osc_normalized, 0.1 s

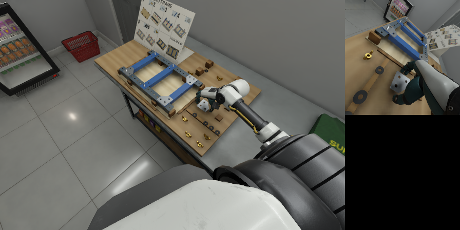R 415 -393 46, 2 1 -100, 94 33 2, 69, tips 15 5 125, 24 89 126, 6 88 125, -10 40 66, -21 39 60. Base. Head -26 57. Camera 53 -36 709, 48 -23 -84, -44 -90 0

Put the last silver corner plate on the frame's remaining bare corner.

[0.000, 0.000, 0.000, 0.000, 0.000, 0.000, -0.43, 0.000, 0.000, 0.000, 0.000, 0.000, 0.000, 0.000, 0.000, 0.000, 0.000, 0.000, 0.000, 0.000, 0.000, 0.000, 0.000, 0.000, 0.000, 0.000, 0.000]
